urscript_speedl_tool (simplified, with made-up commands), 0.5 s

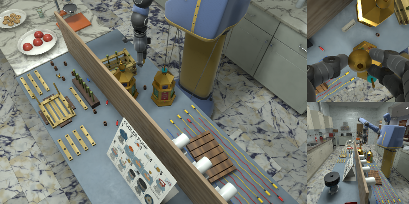R -66 993 937, -1 100 0, 5 0 100, 32, tips 0 -27 176, 15 28 178, -15 27 178. Base. Camera 2202, 0 83 56, 100 0 0

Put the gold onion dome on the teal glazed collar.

speedl(in_tool([-0.219, 0.096, 0.057, -0.02, -0.02, 0.00]), a=5)
rq_move(226)
set_thumb([0.000, 0.000, 0.000])
set_index([0.000, 0.000, 0.000])
set_middle([0.000, 0.000, 0.000])
set_base([0.000, 0.000, 0.000])
